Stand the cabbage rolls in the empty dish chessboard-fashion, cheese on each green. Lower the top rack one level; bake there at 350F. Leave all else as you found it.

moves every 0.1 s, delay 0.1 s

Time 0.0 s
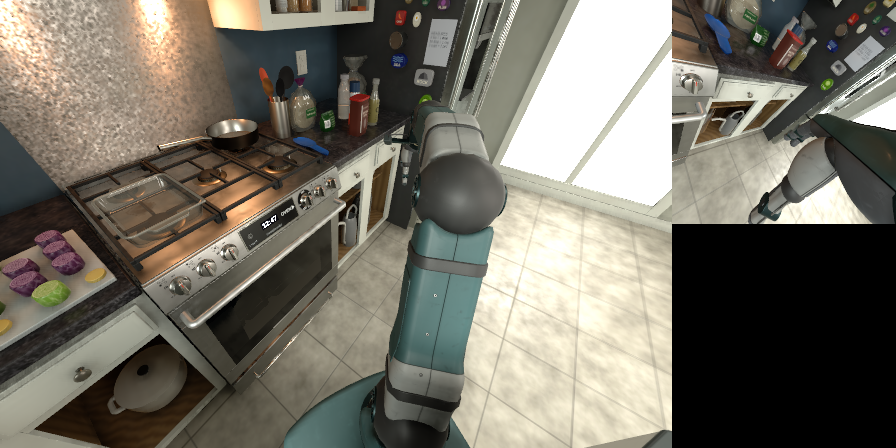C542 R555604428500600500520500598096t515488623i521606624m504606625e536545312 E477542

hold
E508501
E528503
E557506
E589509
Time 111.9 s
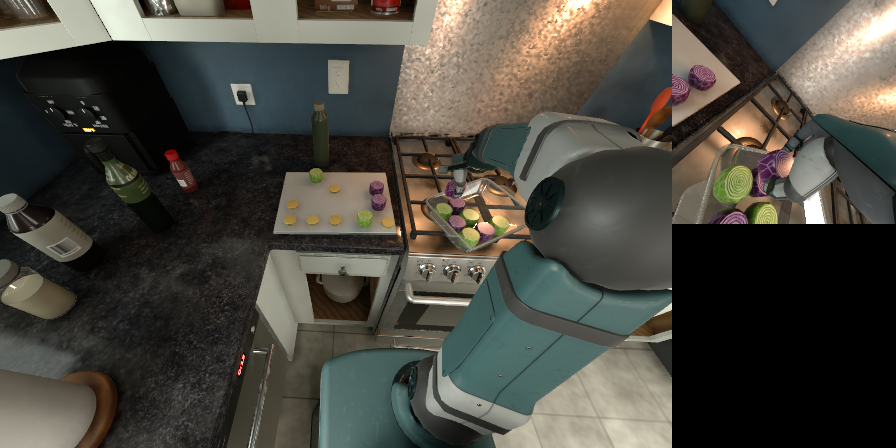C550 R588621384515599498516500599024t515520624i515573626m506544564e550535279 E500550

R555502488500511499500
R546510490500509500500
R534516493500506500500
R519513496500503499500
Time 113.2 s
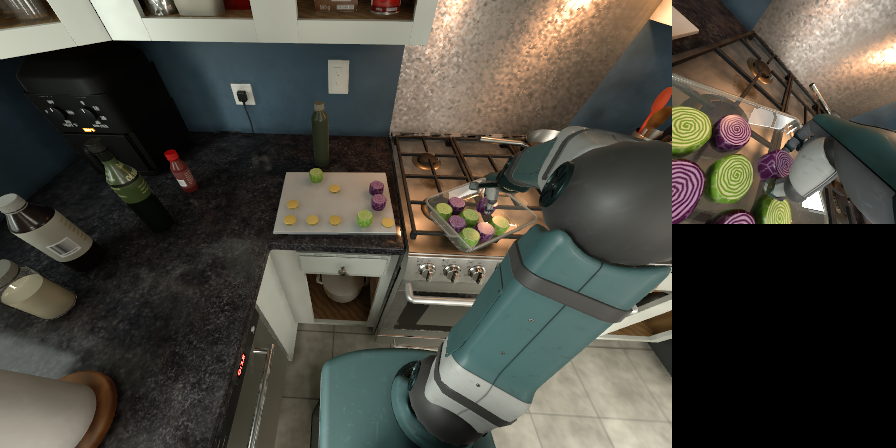C550 R612634379515599495532500595024t515520624i515573626m506544564e559538287 E500550

R500512499t501505499i501495499
R500507499t500502500i500498500
Rt500499500i500501500
Rt500497500i500503500
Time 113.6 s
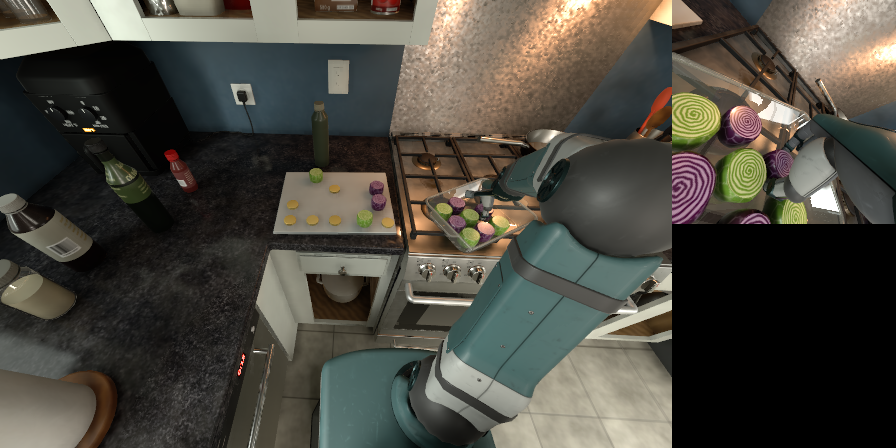C550 R612639379515599495532500595024t515520624i515573626m506544564e560540289 E500550

Rt500495500i500505500
Rt500493500i500507500m500499504
Rt500496500i500505500m500499507
Rm500499507
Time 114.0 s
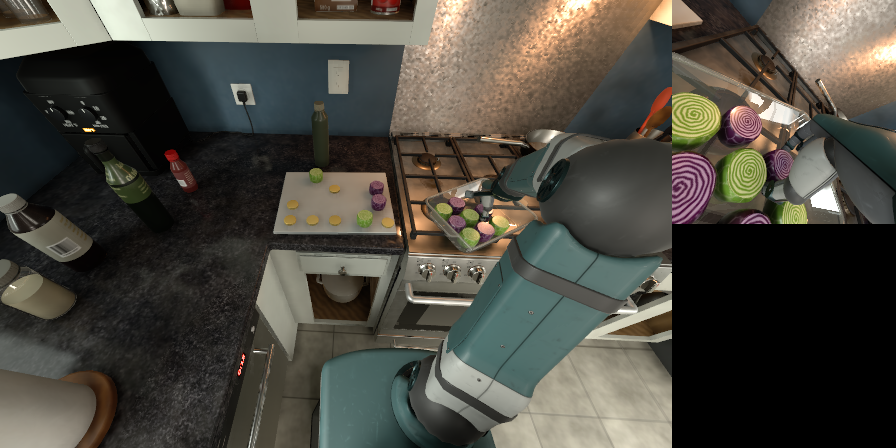C550 R612639379515599495532500595031t515515624i515578626m506544565e560539289 E500550

Rm500500505
Rm500500503
hold
Ri500499500m500500501
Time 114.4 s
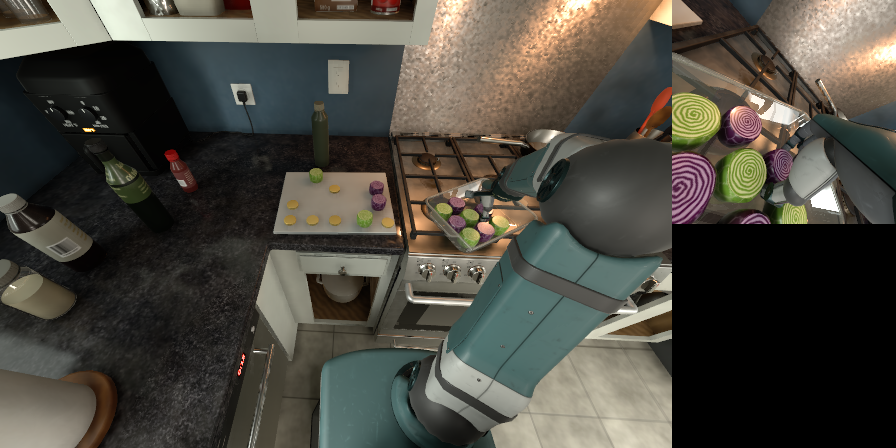C550 R612639379515599495532500595034t515513624i515580626m506543574e560539289 E500550

hold
R500498500
R499483500
R497467502t500496500i500504500
R485463506500497501500
R471469512500495501500
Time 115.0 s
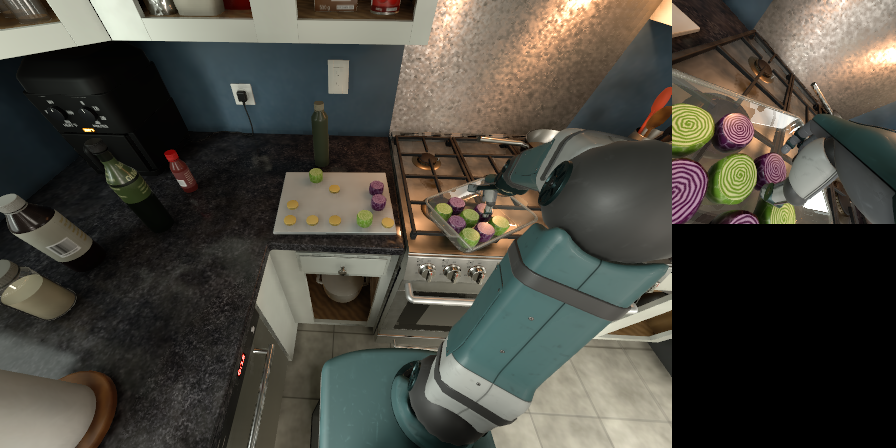C550 R611632379515599495532500595035t515512624i515581626m506543574e558538286 E500550

R459483517500493502500
R452497520500491502500
R449504522500491502500
R448505523501491502500
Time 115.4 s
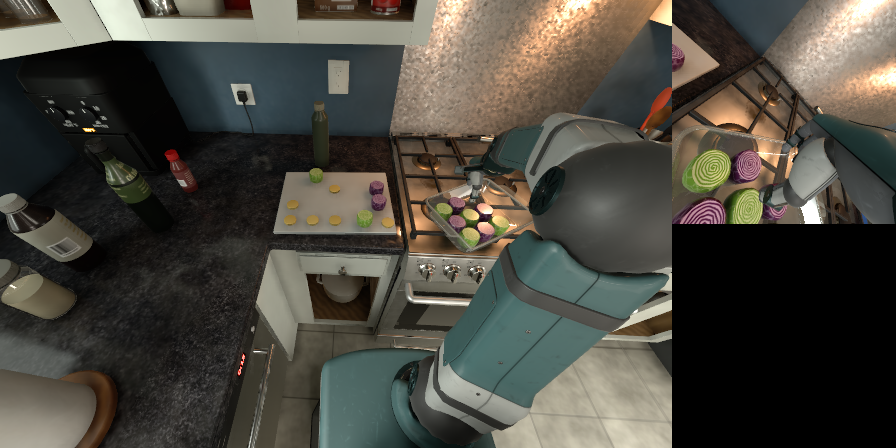C550 R593624387514599497520500598039t515509624i515584626m506543574e553537285 E500550

R447504523501491502500
R447505522500491502500
R447505522500491502500
R447504522501491502500
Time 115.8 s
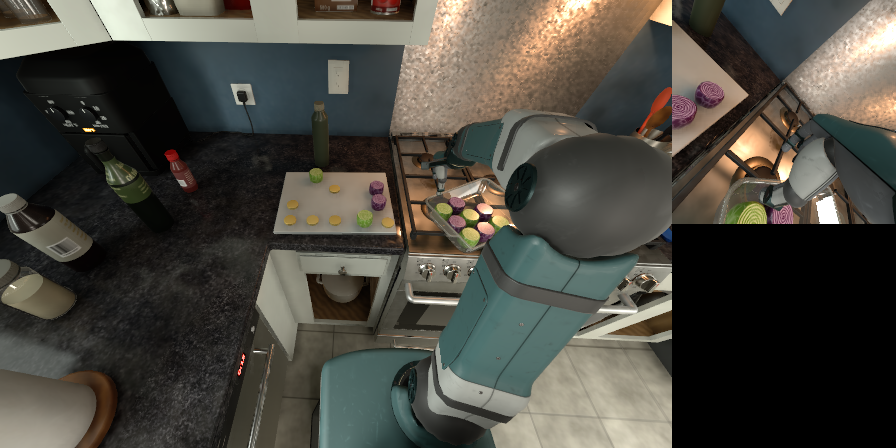C550 R571626396511599499507500600039t515509624i515584626m506543574e549538290 E500550

R447505522501492502500
R447505522500492502500
R447505522500492502500
R447504521500493502500
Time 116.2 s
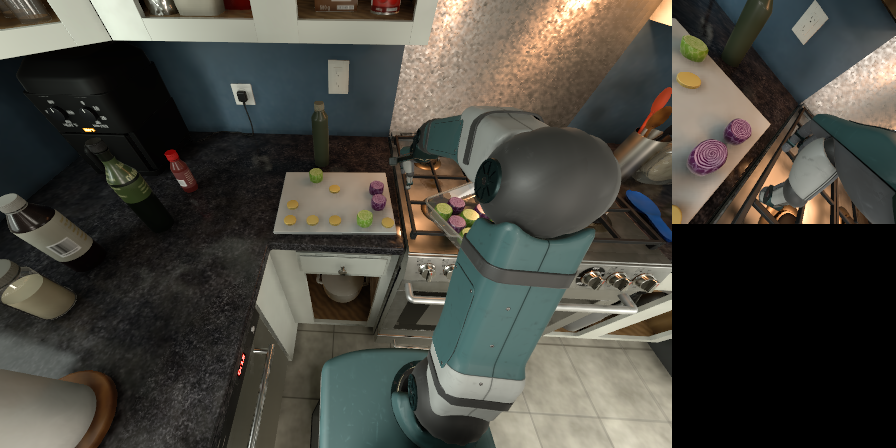C550 R552628405509600500496500600039t515509624i515584626m506543574e546540295 E500550

R447504521500493503500
R447504521500493502500
R448505522500494502500
R448505521500494502500
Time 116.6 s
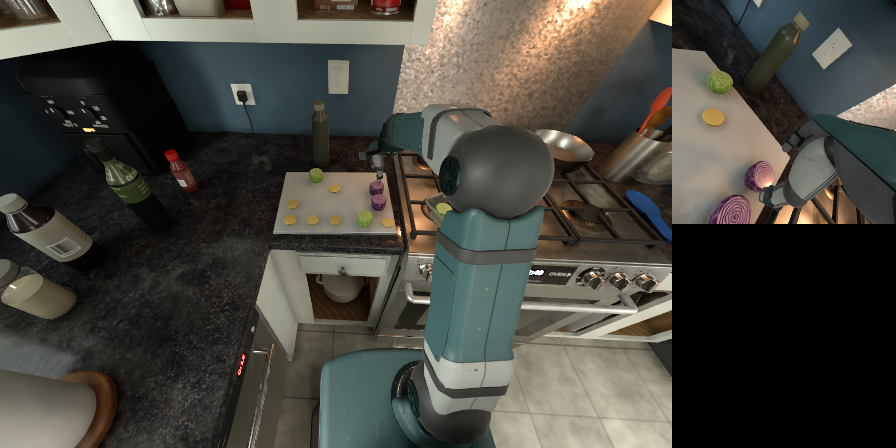C550 R530630414506600501485500599039t515509624i515584626m506543574e541545304 E500550

R448504521500494502500
R448504521500495502500
R448504521500495502500
R448505521501495502500
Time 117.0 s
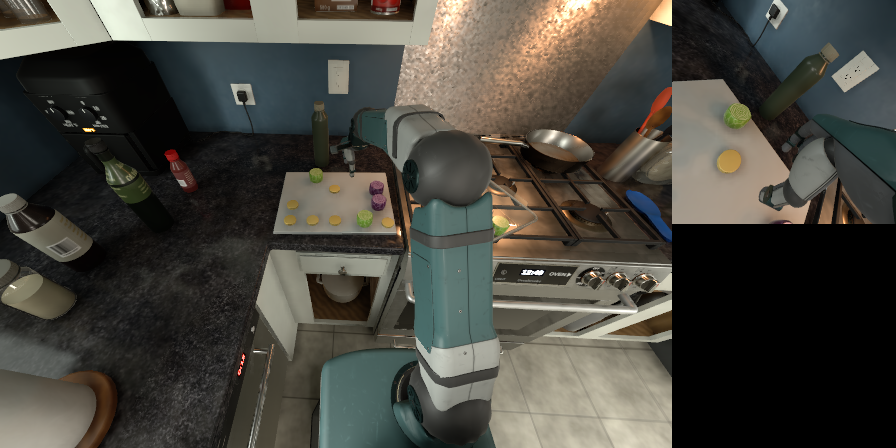C550 R506632424503600500475501597039t515509624i515584626m506543574e531554316 E500550

R448506521501495502500
R451509520500496502500
R464519515500497502500
R478527509
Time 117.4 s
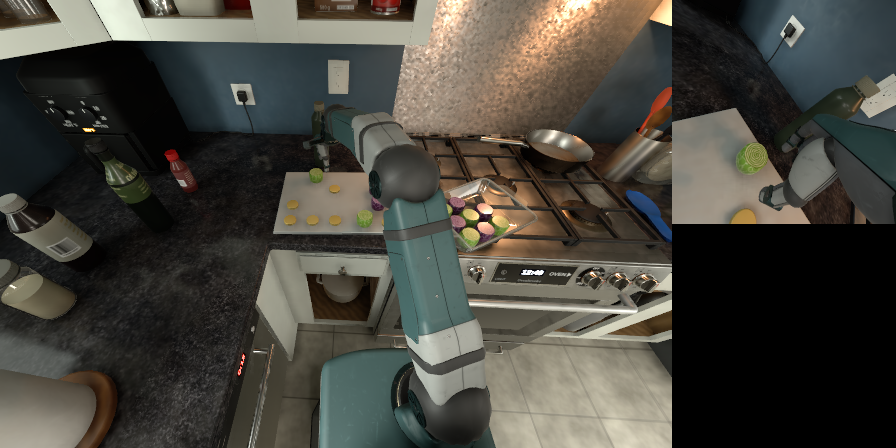C550 R487634432501600500469501595039t515509624i515584626m506543574e524564324 E500550

R490519503
R497507500
hold
R500499500500500500500
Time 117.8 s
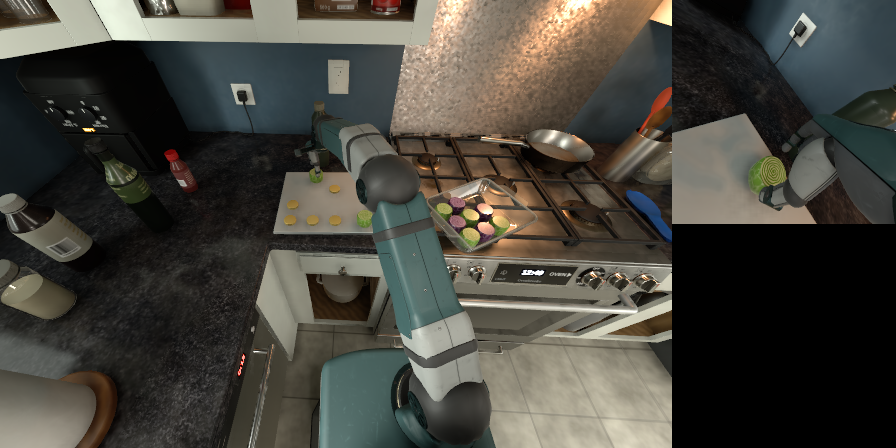C550 R481642435500600500468500595039t515509624i515584626m506543574e521569327 E500550

hold
hold
hold
R501507499
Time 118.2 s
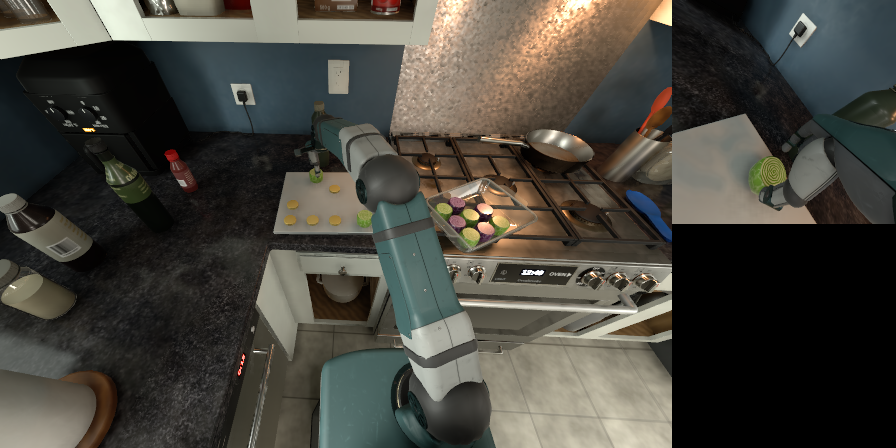C550 R481642435500600500468500595039t515509624i515584626m506543574e521569327 E500550

R502514499
R502516500
R501513500
R500508500
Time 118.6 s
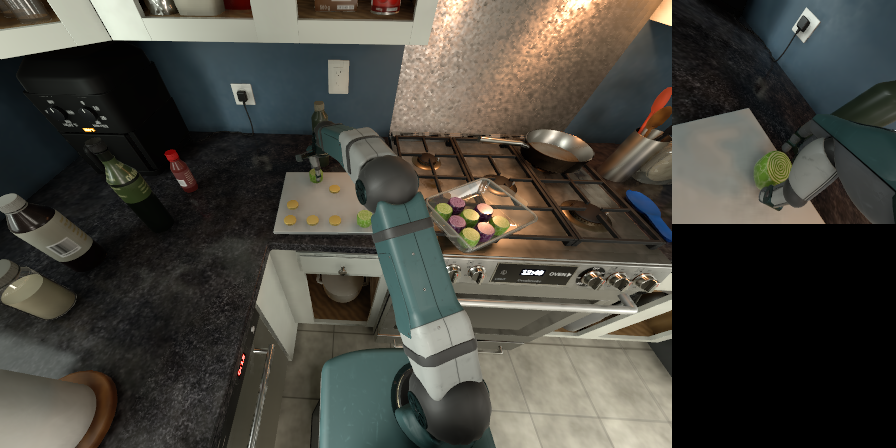C550 R481647434500600500468500595039t515509624i515584626m506543574e521570328 E500550

hold
hold
Rt500506500i500496500
hold
Ri500496500
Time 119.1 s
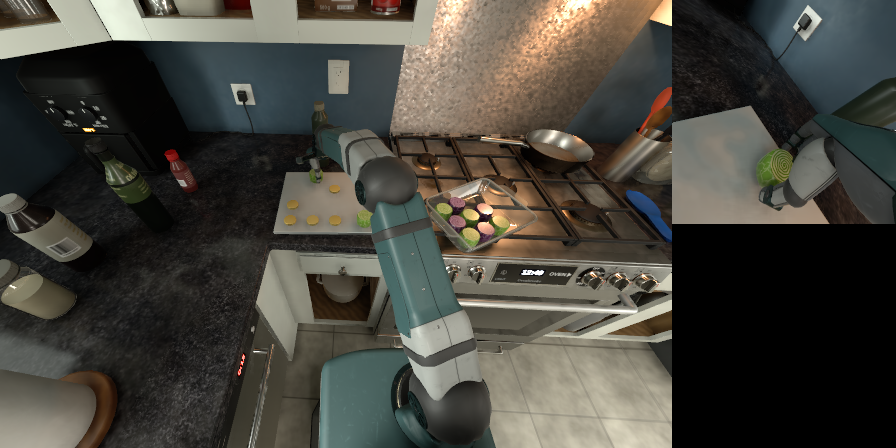C550 R481649435500600500468500595038t515510624i515583626m506543574e521571328 E500550

Rt500504500i500495500
Rt500503500i500495500
Rt500503500i500494500
Rt501501500i501497500
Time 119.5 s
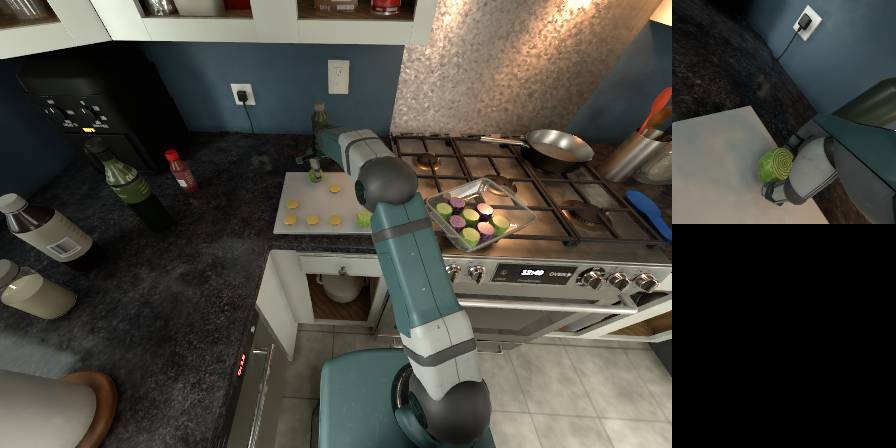C550 R481649434500600500468500595030t515515624i515577626m506543574e521571328 E500550

Rt501506499i501494499m500500498
Rm500500497
Rt500508499i500493499m500500497
Rm500500497
Rm500500497
Rm500500497
R500497500
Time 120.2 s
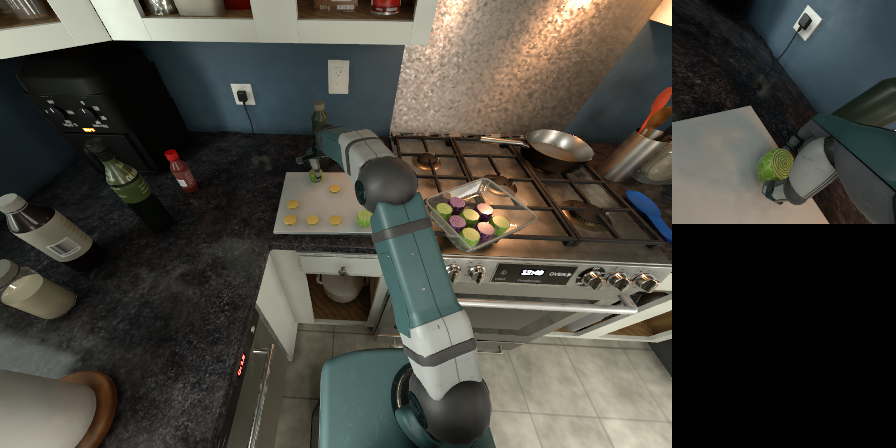C550 R481649434500600500468500595027t515517624i515575625m506543569e521571328 E500550

R500482500m500500497
R500465500
R502453499
R505449498t501507499i501493499m500501499
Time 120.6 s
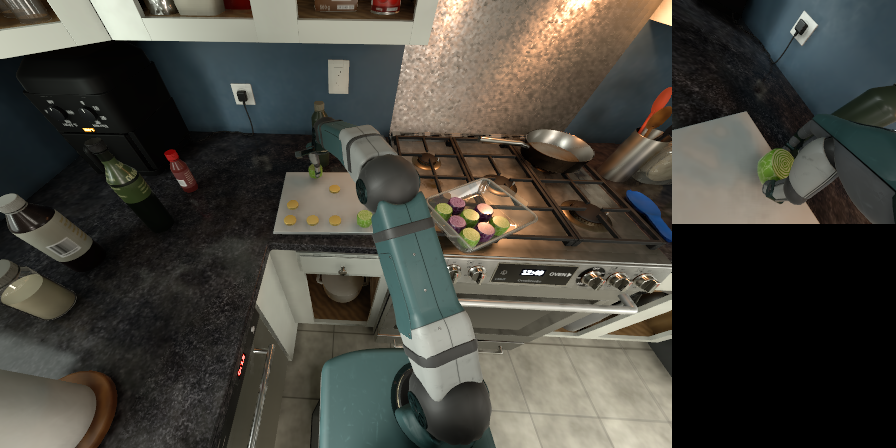C550 R481641434500600500468500595026t515518624i515575625m506543566e522569327 E500550

R517454494500502500500
R531464490500504500500
R543479486500506500500
R549493483500507500500
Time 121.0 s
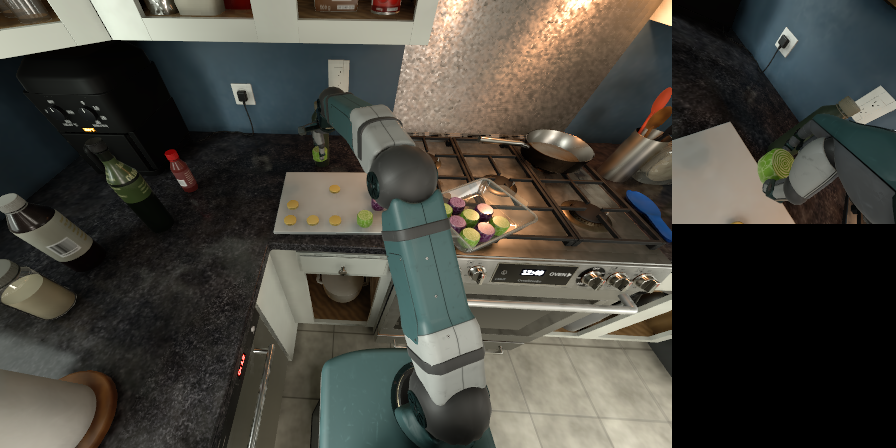C550 R488622432500600500471500596026t515518624i515574625m506544565e526561321 E500550

R551499482499508500500
R552500483499508500500
R552500483500508500500
R553501483500508500500
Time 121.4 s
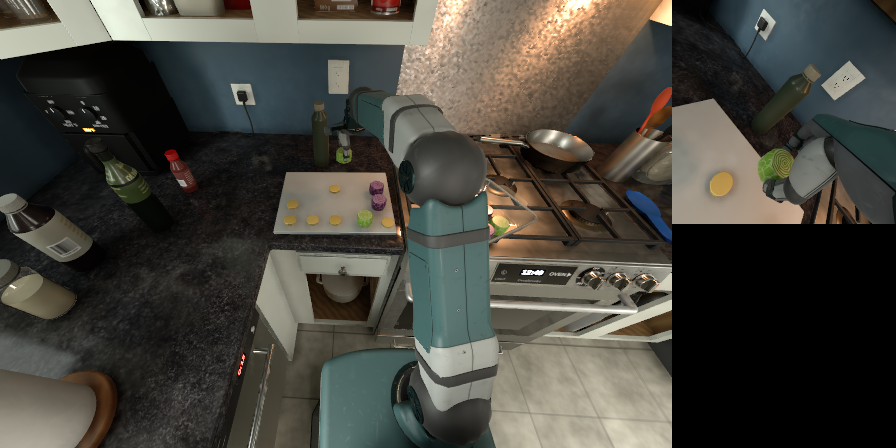C550 R512621424500600500484500599025t515519624i515574625m506544565e536549309 E500550

R553500483499508499500
R553500483499509499500
R553500483500509500500
R553500482500510500500
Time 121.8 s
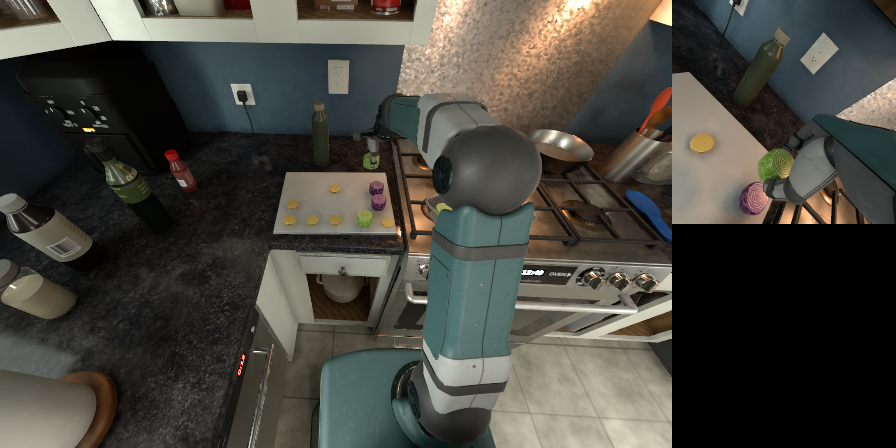C550 R531621417500600500495500600025t515519624i515573625m506544565e541545303 E500550

R554500482499510500500
R554500483499510499500
R553500483500510499500
R553501482500510500500
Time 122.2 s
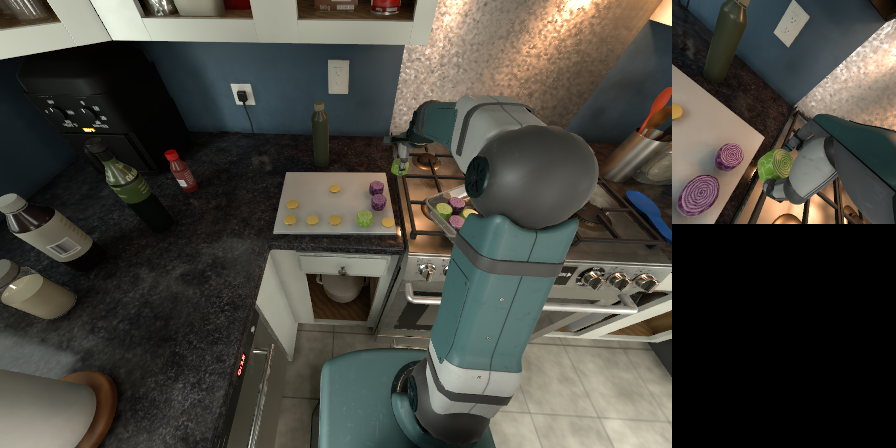C550 R553621410500600500509500600025t515519624i515573625m506544565e547541297 E500550

R554500482500510500500
R554500482499510500500
R554500482499511500500
R554500482500511500500
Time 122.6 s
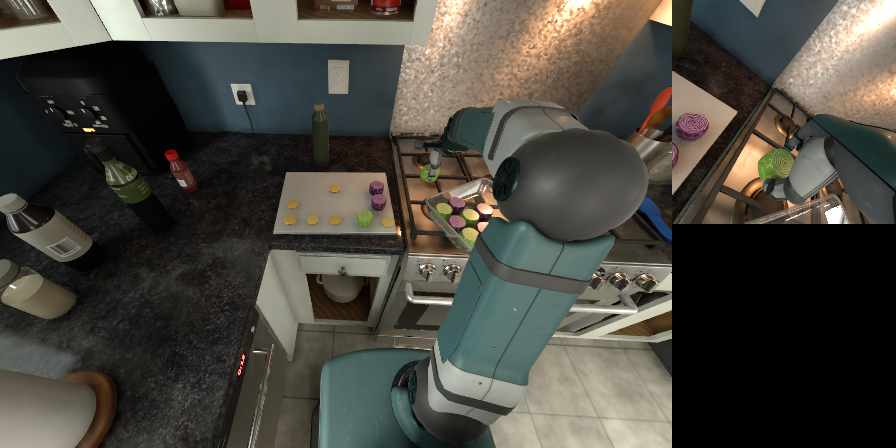C550 R578621401500600500527500596025t515519624i515573625m506544565e553539292 E500550

R554500482500510499500
R552501482500510499500
R543509485500508500500
R531516489500506500500t499506500i500494499
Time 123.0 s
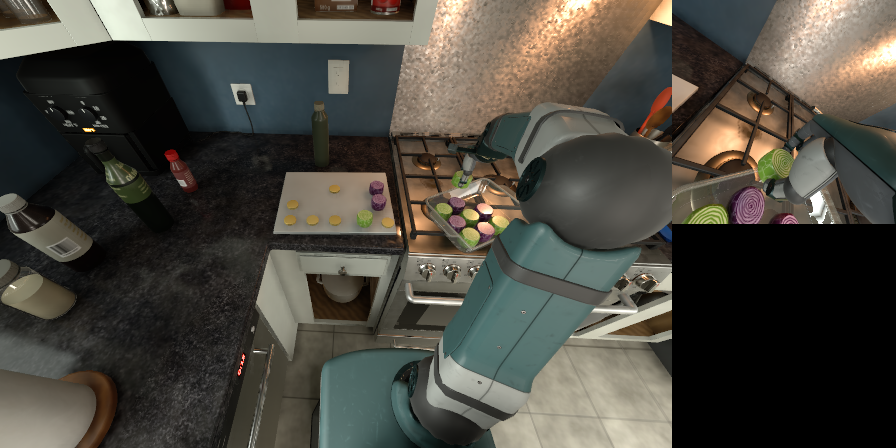C550 R599622394500600500541500591024t515519624i515573625m506544565e557540291 E500550

R518513494
R507505497
R502500498500500500500
hold
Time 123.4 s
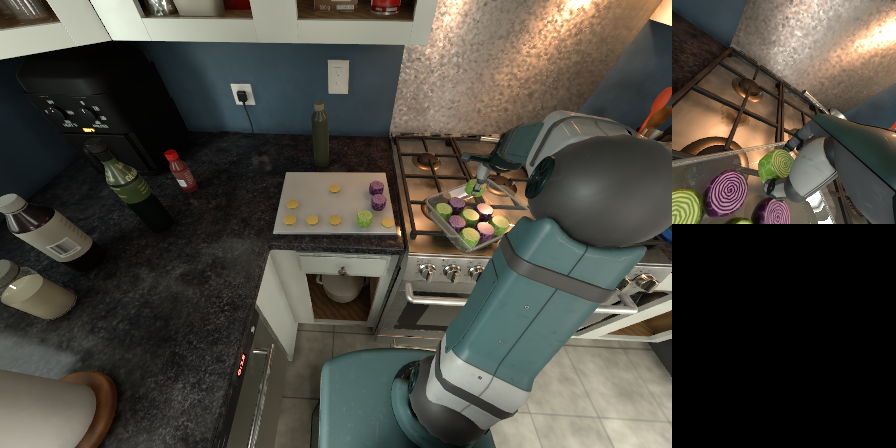C550 R605626392500600500545500589024t514519624i515573625m506544565e559540291 E500550

hold
R500500500
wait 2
R500512500
R500523500
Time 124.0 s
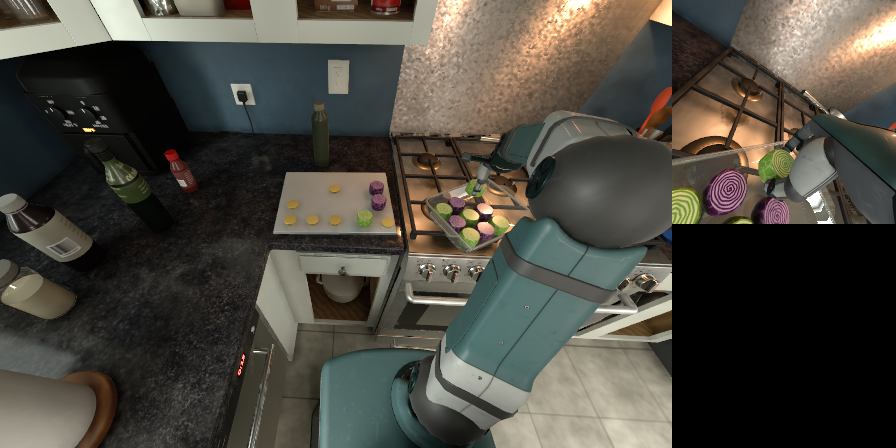C550 R606626392500600500545500589024t514520624i515573625m506544565e559540291 E500550

R500525500t501506499i501493499
R500521500
R500516500
R500512500t501505499i501495499
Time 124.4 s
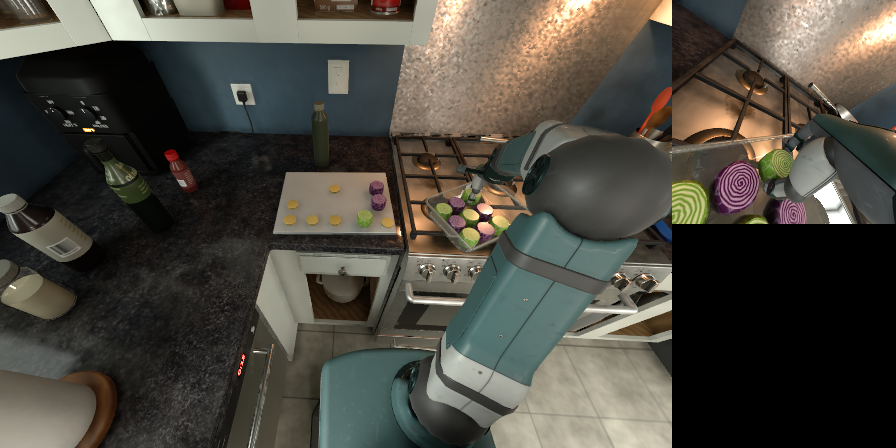C550 R606636392500600500545500589024t514520624i515573625m506544565e561542295 E500550

R500507500t500502500i500499500
Rt500499500i500501500
R500500500t500497500i500503500
Rt500495500i500505500
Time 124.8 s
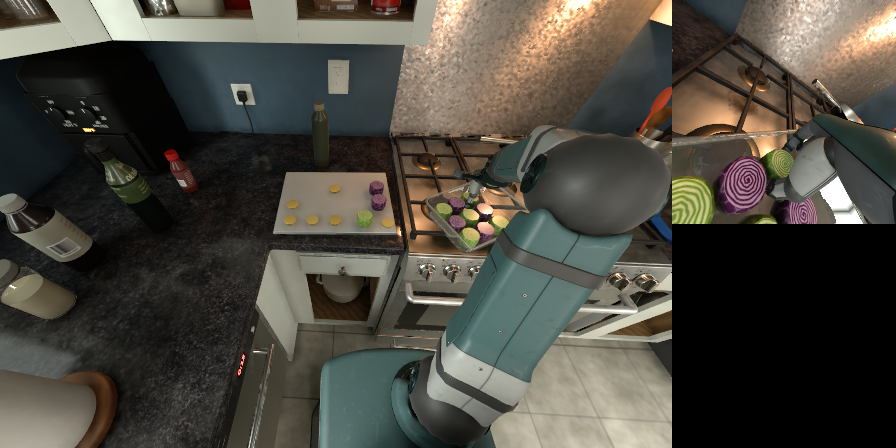C550 R606639392500600500545500589026t515518624i515574625m506544565e561543296 E500550

Rt500494500i500506500m500499504
Rt500496500m500500506
Rm500500506
Rt501500500m500500505
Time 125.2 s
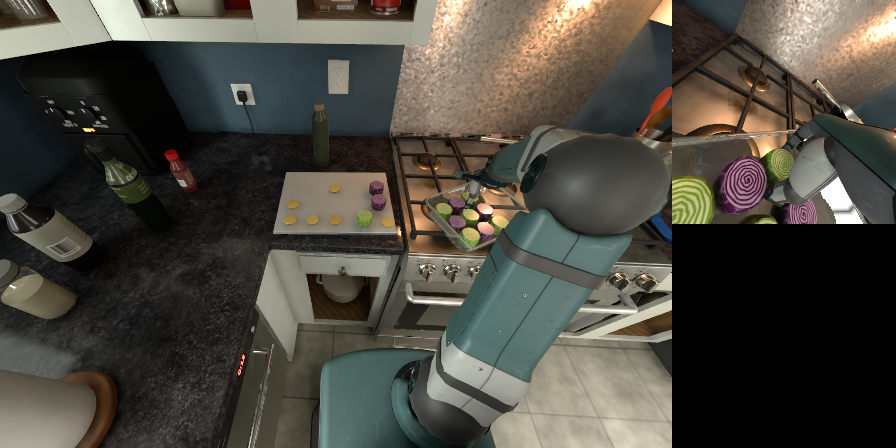C550 R605639392500600500545500589033t514513624i515579625m506544568e561543296 E500550

Rm500500504
hold
hold
R500482500
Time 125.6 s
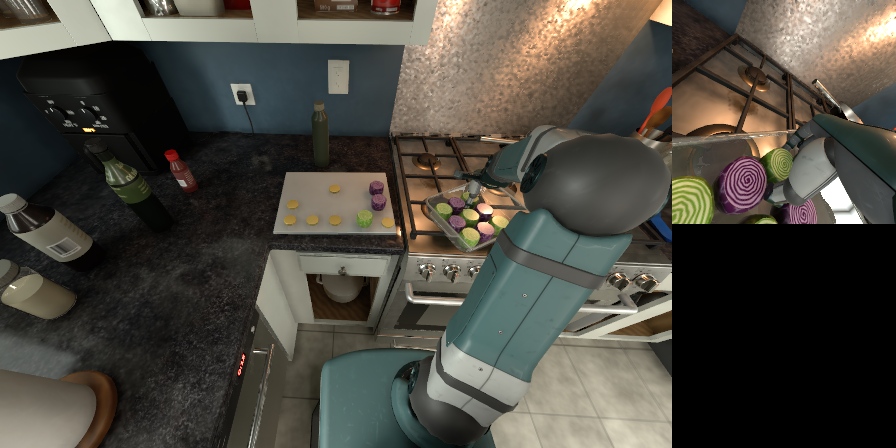C550 R606639392500600500545500589034t515513624i515580625m506544574e561543296 E500550

R497465501500499500500t500496500i500504500
R485462504500494498500
R471471510499489496500
R461487514499485495500
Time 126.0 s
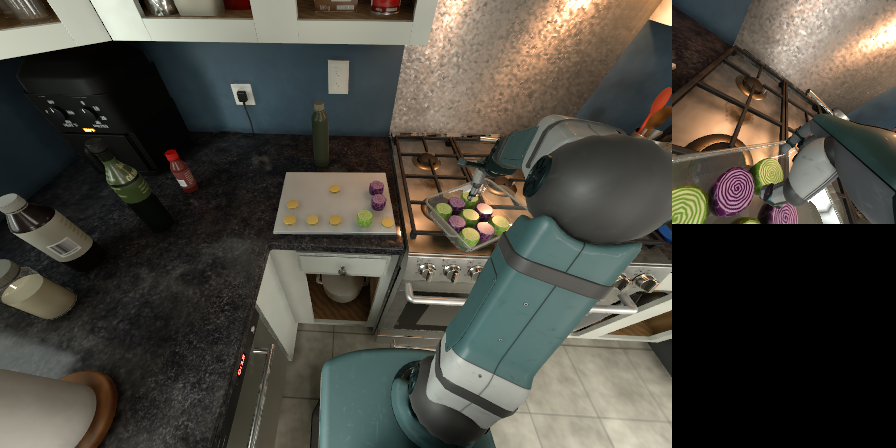C550 R601626393502600500540499592039t515510624i515583625m506544574e557540291 E500550

R456501516499483494500
R454507516499483494500
R453508516499483495500
R452507516500483494500
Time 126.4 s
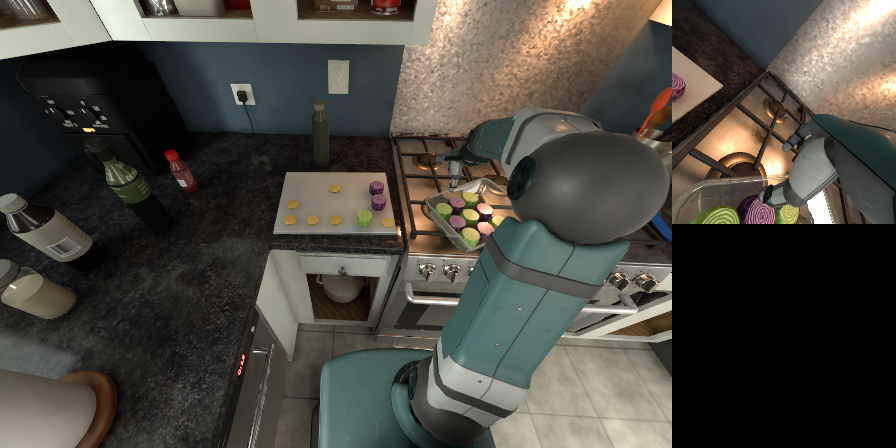C550 R584626400511599500516499599039t515509624i515584625m506544574e553540293 E500550

R452507517500482494500
R451508516500482494500
R451508516500483494500
R451507516501483494500
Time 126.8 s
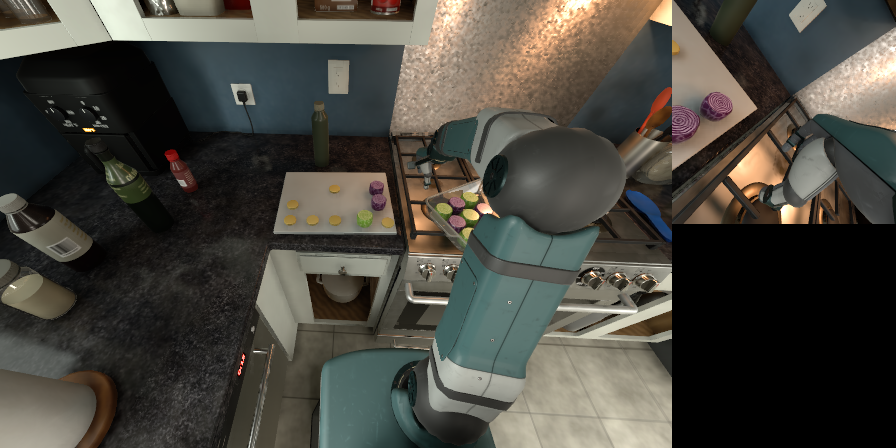C550 R567629406519598503492499600039t515509624i515584625m506544574e550541296 E500550

R451508516501483494500
R450509516501483494500
R452512515502484494500
R463522511502488496500
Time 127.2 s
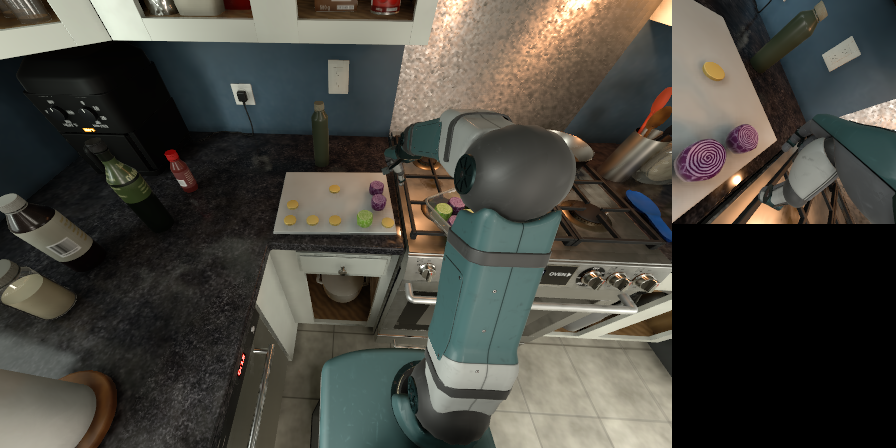C550 R547633413526596510467500594039t515509624i515584625m506544574e544544302 E500550

R477529506501493497500
R489521503500496499500
hold
R498500499
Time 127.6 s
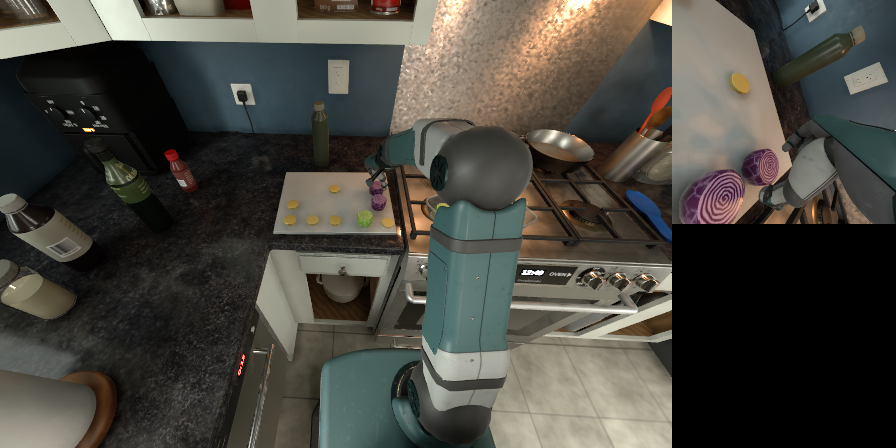C550 R536642416530594514455501589039t515509624i515584625m506544574e541547308 E500550

hold
R500500500
hold
hold
R498506500t500501500i500499500
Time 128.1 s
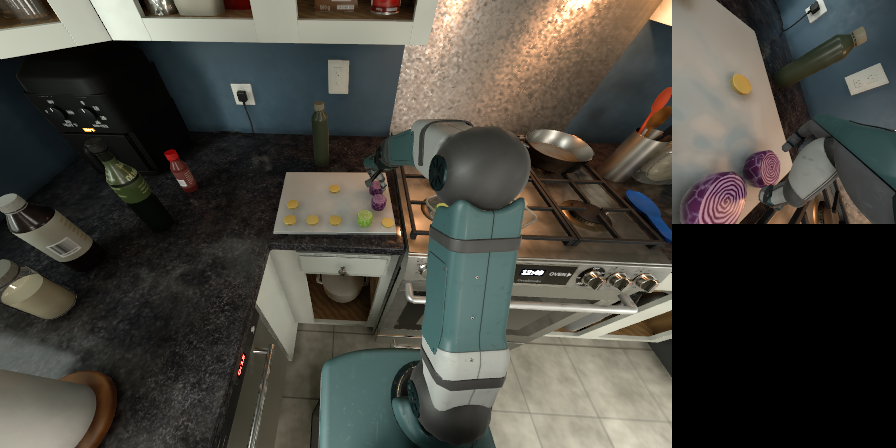C550 R536642416529594515455500589039t515509624i515584625m506544574e541547308 E500550

R497513500
R498516500
R499514500
R500508499
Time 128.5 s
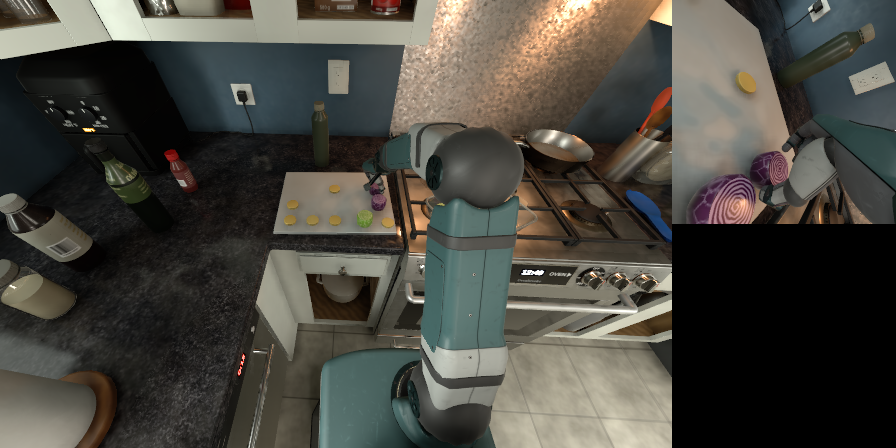C550 R535647416529595515455500589038t515510624i515583625m506544574e541549311 E500550

hold
R500500500
Rt500504500i500495500
hold
